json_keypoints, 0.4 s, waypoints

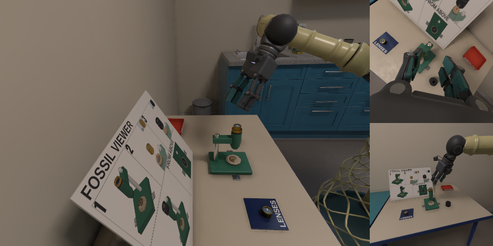R 800 -79 227, 51 13 -85, 27 -96 1, 50. Camera 1042 437 456, -11 -87 -49, -99 14 -4
{"arm": {"points": [738.7, -94.7, 328.9, 790.6, -45.1, 226.6, 809.8, -112.3, 227.6]}}

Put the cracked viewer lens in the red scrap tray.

{"arm": {"points": [754.5, -50.1, 304.2, 817.5, 2.8, 210.1, 835.1, -64.8, 209.8]}}
